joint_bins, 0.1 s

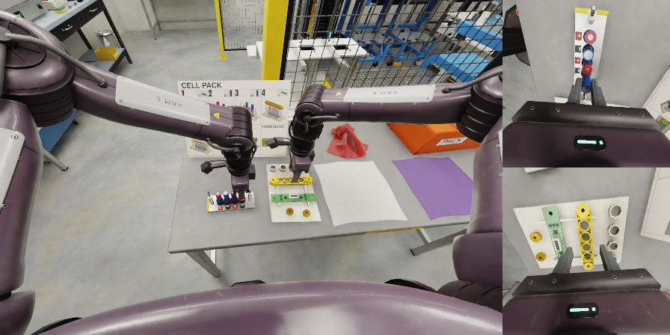R joints 104 37 -120 96 -67 8 62, 502 -196 79, 0 0 -100, 100 -8 0, 51. L joints 112 3 -127 96 -53 18 92, 447 -6 84, 0 0 -100, 100 0 0, 17. Torso joints 770. Base. Head -6 53. Camera 131 -9 623, 60 -6 -80, -10 -100 0

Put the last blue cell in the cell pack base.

125 127 127 126 130 126 127 118 126 127 128 127 128 127 128 1 128 128 128 128 128 128
